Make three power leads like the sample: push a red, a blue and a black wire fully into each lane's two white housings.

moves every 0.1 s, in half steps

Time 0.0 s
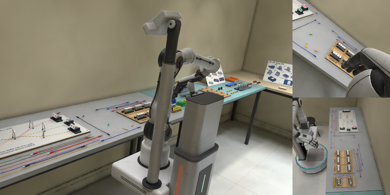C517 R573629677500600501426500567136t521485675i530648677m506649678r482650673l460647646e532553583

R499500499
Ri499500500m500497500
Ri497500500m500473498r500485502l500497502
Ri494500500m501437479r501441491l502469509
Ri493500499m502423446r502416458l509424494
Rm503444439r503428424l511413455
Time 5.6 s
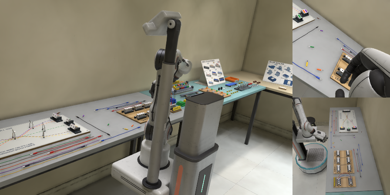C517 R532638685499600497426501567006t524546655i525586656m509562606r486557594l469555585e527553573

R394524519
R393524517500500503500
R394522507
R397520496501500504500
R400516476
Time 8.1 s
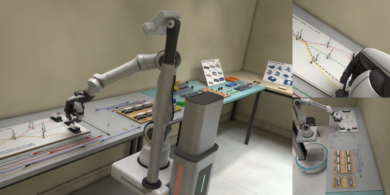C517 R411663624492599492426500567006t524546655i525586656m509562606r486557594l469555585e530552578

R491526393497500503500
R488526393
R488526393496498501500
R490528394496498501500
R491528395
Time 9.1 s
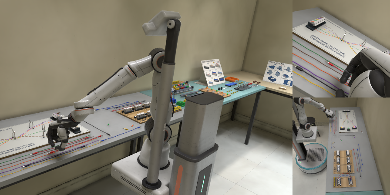C517 R402677569489599490426499567006t524546655i525586656m509562606r486557594l469555585e518553576

R445518453
R442516462
R439516462497498503500
R441516463
R446514466
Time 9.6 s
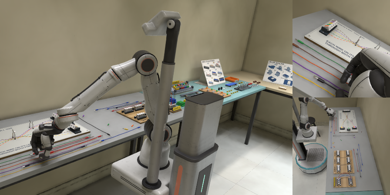C517 R386682557489599488425500567006t524546655i525586656m509562606r486557594l469555585e501557570

R459510473
R473506484
R489500494
hold
hold
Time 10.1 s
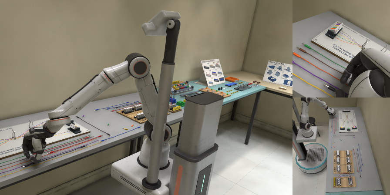C517 R380684553489599487425500566006t524546655i525586656m509562606r486557594l469555585e494560568

hold
hold
R503498503
R504498504
R503498503
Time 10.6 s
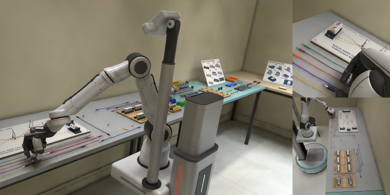C517 R380684554489599487425500566006t524546655i525586656m509562606r486557594l469555585e495560568

hold
hold
R499506496500502500500
R496516490
R493524487500502500500
R493524490
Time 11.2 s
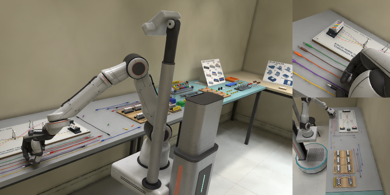C517 R379687552489599487426500567006t524546655i525586656m509562606r486557594l469555585e492561566

R496520493499502501500
R500512497
hold
hold
hold
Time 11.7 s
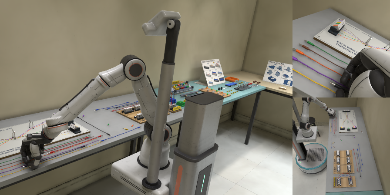C517 R378690551488598487427500568006t524546655i525586656m509562606r486557594l469555585e489563565

R500500500
R499502501
R500504503
R500506506
R500508506
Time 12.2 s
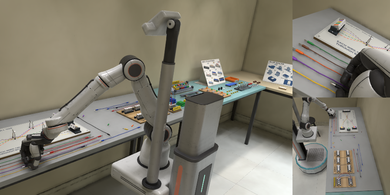C517 R377691551488598487427500568006t524547654i525586656m509562606r486557594l469555585e488563565

R503498500
Rt500500501i500501501
hold
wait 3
Rt500503500i500497500
Rt500505500i500495500
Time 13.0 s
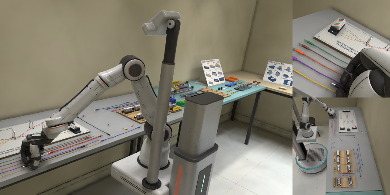C517 R378691551488598487427500568004t525548655i525585657m509562605r486557594l469555585e489563565

R500498500
Rt500504500i501495500
Rt500503500i501495500
Ri501495500
Rt500503500i500495500
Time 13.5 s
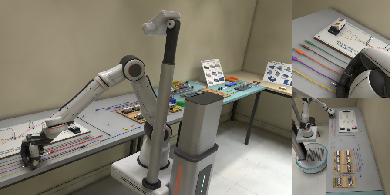C517 R377691551488598487427500568000t525553655i526578657m509562605r486557594l469555585e489563565

Rt500499500i500495500
Rt500503498i500497498m500500499r500500498l501501499
Rm500500497r500501497l501501497
Rt501506498i501497498m500500496r500500496
Ri501496499m500500496r500501496l500500497
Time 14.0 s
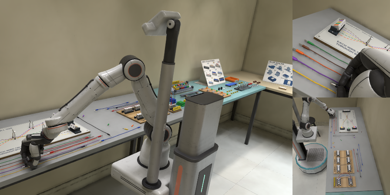C517 R377691551488598487427500568000t524554654i527576657m509562602r486557591l470556582e489563565

Ri501495498m500500496r500501497l500500497
Rt501505498m500500497r500501497l500501497
Rt501506497i501494497m500500497r500501497
hold
R501498501t501507497m500500497r500501498l501500498
R501492501t501508496i501493496r499500498
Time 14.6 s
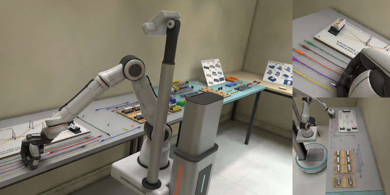C517 R378691551488598487427500568000t525554655i527576657m509562596r486559586l470557578e489563565

R501484501t501509496i501492496m500500497r499501498l500501498
R500470500
R501464499t501510496i501491495m500501498r500501498l500501498
R503476500
Rt501511495i502490494m500501498r500501498l501500498
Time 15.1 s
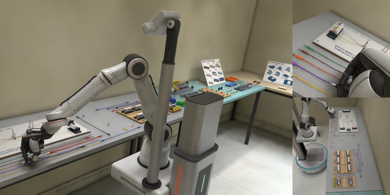C517 R378685551488598487427500568000t524555655i526576657m509563593r486560583l469558575e492561566

hold
Rt502512494i503489493m500500498r500501498l500501498
R501496501
R506482506i502488493m500500498r500501498
R510464510
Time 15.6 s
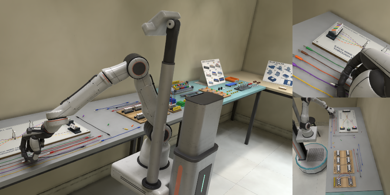C517 R378683552488598487427500568000t524555655i527576657m509563591r486561581l469559573e493561567

R518438518501500499500
R523416525504500496500t503511494i502489493m500501498r499500499l501500499
R526402528507498493500t502509495i502491494
R527398530510498490500t502511495i502490494
R528400534511496489500t502512494i502488493r500501499
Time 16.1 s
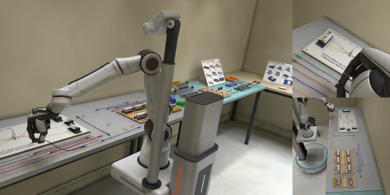C517 R385659559493599492426500567000t524555655i526576657m509564589r485561580l469559572e507555572

R527404541513496487500
R528412551513496487500
R530416561514496489500
R530418566514498489500
R530418566514498489500
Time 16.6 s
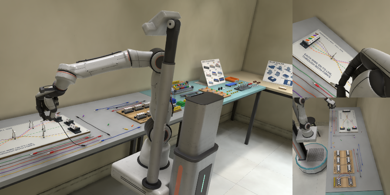C517 R393637574503600504424499565000t524555655i526576657m509564589r486561579l469559572e518553576

R528418568514496486500
R530418569516496487500
R531418568514496489500
R531420568514498489500
R531420571516498487500t503513493
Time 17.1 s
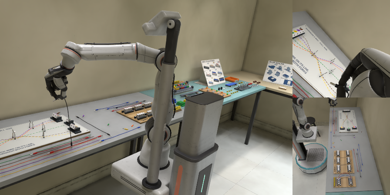C517 R402615592512598516422500562000t524555655i526576657m509564589r486561579l469559572e525553578

R530424569516496487500
R530432575514496489500
R528448579514498489500
R526468590514498489500
R524486600516498490500
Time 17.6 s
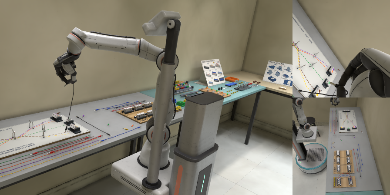C517 R409602614521594528420500559000t524555655i526576657m509564589r486561579l469559572e527552578

R523498607516496490500
R523500607516496490500
R524500606516496490500
R524500606517496491500
R523500607517498491500
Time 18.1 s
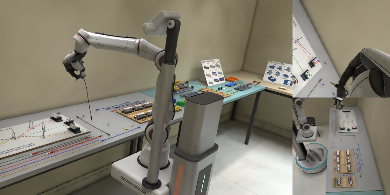C517 R416601644528587540418501557000t524555655i526576657m509564589r486561579l469559572e527552579

R523502605517498491500
R523502607517496491500
R524502606517496491500
R523502605517496491500
R524502606517496491500
